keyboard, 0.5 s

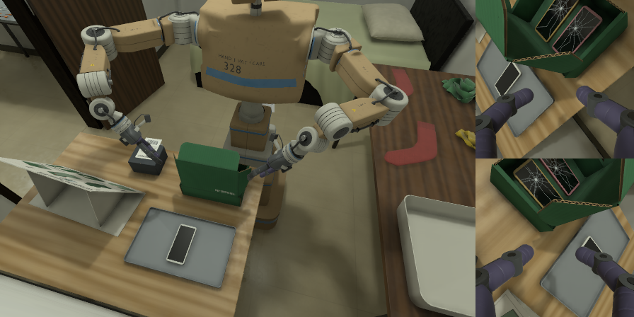R -290 700 542, 55 80 -21, 39 -48 -78, 43, tips 0 -30 146, 0 30 147. L 62 690 458, -59 81 5, 71 49 51, 44, tips 0 31 146, 0 -30 147. Base. Camera 895, 0 79 61, 100 0 0

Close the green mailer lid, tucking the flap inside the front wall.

R> d43 r8 s18 i2 e1 j1 x5 thumb 0 3 0 index 0 -4 -1 L> a32 r1 w1 i3 q1 l2 x4 thumb 0 -2 0 index 0 2 0
